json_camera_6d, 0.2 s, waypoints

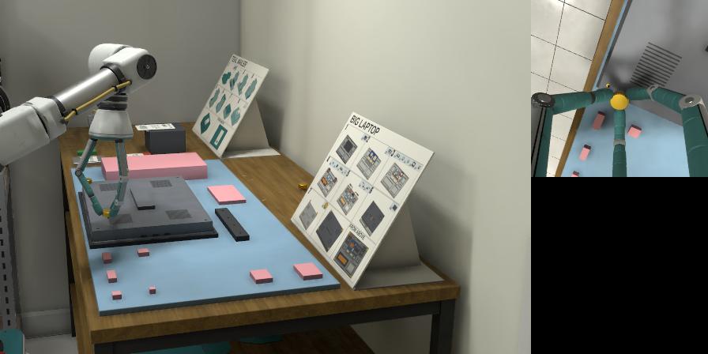R -316 66 1518, -7 99 15, 98 4 18, 19, tips 0 -15 199, 13 8 200, -14 8 199. Base. Camera 553, 1 -96 -27
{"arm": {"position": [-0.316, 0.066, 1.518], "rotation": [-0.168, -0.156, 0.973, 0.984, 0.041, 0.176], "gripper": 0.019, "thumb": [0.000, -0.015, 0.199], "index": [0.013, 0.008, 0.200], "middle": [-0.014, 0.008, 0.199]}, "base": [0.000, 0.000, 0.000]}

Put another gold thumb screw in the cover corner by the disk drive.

{"arm": {"position": [-0.329, 0.067, 1.513], "rotation": [-0.373, -0.135, 0.918, 0.927, -0.014, 0.375], "gripper": 0.003, "thumb": [0.000, -0.010, 0.198], "index": [0.007, 0.004, 0.197], "middle": [-0.009, 0.006, 0.198]}, "base": [0.000, 0.000, 0.000]}
